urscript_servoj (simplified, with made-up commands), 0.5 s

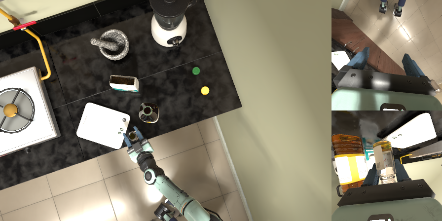R joints 57 6 44 110 45 -20 -60, 468 -418 106, 81 -35 -47, 40 92 0, 44. L joints -55 25 -11 50 -18 112 38, 297 -12 291, 0 0 -100, 0 100 0, 94. Torso joints 251. Camera 342 -505 1456, 4 -6 -100, -82 -57 0
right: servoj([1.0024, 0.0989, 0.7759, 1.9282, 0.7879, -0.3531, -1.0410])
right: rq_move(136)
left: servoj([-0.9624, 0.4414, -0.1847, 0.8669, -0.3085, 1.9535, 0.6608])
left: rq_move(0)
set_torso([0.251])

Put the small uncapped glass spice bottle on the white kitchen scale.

right: servoj([0.6424, 0.4996, 0.7243, 1.3992, 1.2765, -0.5255, -1.7627])
right: rq_move(163)
left: servoj([-0.9616, 0.4425, -0.1848, 0.8632, -0.3081, 1.9561, 0.6595])
